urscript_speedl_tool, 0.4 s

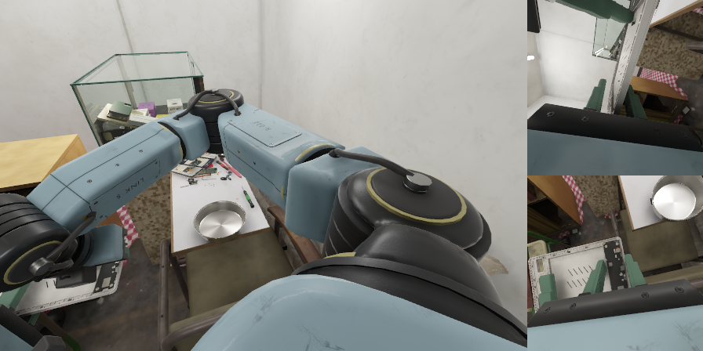R -275 350 253, -15 84 52, 96 0 28, 35. L -387 366 215, -28 0 96, 0 100 0, 33. Camera 1236, 0 57 82, 100 0 0

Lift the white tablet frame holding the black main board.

speedl(in_tool([0.000, 0.000, 0.000, 0.00, 0.00, 0.00]), a=5) # right
rq_move(254) # right
speedl(in_tool([0.000, 0.000, 0.000, 0.00, 0.00, 0.00]), a=5) # left
rq_move(253) # left
